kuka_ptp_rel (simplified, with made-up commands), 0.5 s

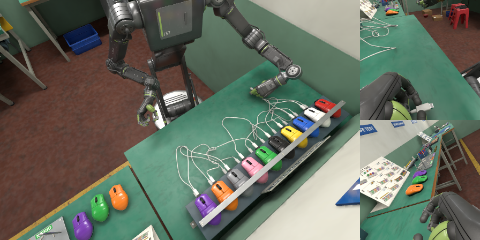R joints -20 25 -24 128 -54 -67 150, 410 -258 101, 92 16 -35, 17 -99 -1, 10, tips 18 29 106, 18 64 107, 6 43 74, -10 40 66, -22 39 60. L joints 24 40 -8 65 83 -107 -64, 372 352 18, -48 -16 -86, -32 95 1, 2, tips 18 -34 106, 18 -58 108, 6 -45 63, -10 -42 56, -22 -42 51. Torso joints 454. Base. Camera 841 -230 855, -47 13 -87, 35 93 -5

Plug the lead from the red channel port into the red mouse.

R: PTP_REL {A1 0.04, A2 -0.01, A3 0.00, A4 -0.13, A5 0.01, A6 0.05, A7 0.06}
R: GRIP(9.8)
L: PTP_REL {A1 -21.87, A2 9.68, A3 16.83, A4 21.48, A5 10.40, A6 19.88, A7 29.25}
L: GRIP(0.3)
L: SET_thumb({thumb_x -0.2, thumb_y -1.0, thumb_z -0.9})
L: SET_index({index_x -0.1, index_y 1.1, index_z -0.8})
